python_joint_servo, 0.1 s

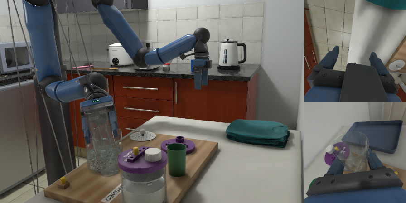R joints 19 0 105 -37 -52 -130, 541 -488 186, 56 -70 -45, -81 -56 -16, 63. L joints 2 30 85 0 -115 -2, 596 230 184, 0 0 -100, 0 -100 0, 94. Torso joints 738. Base. Camera 996 -1082 456, -44 87 -25, 90 44 -4
right.servo_j([0.337, 0.003, 1.829, -0.643, -0.900, -2.261])
right.gripper.move(0.063)
left.servo_j([0.027, 0.522, 1.491, 0.000, -2.011, -0.027])
left.gripper.move(0.094)
torso.move(0.738)
base.move(0.000, 0.000, 0.000)

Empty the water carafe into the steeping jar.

right.servo_j([0.387, 0.031, 1.753, -0.668, -0.867, -2.362])
right.gripper.move(0.054)
left.servo_j([0.028, 0.521, 1.493, 0.000, -2.012, -0.028])
